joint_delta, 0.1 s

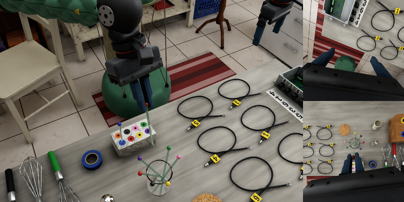R joints 112 64 -102 84 89 -77 20, 894 -591 296, 39 -3 -92, 0 -100 4, 10. L joints 94 22 -84 85 93 -97 63, 851 -19 214, 0 0 -100, 0 -100 0, 110. Torso joints 568. Camera 1211 -830 739, -52 42 -74, 63 78 0

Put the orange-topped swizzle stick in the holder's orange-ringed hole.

R521515509509524417493490
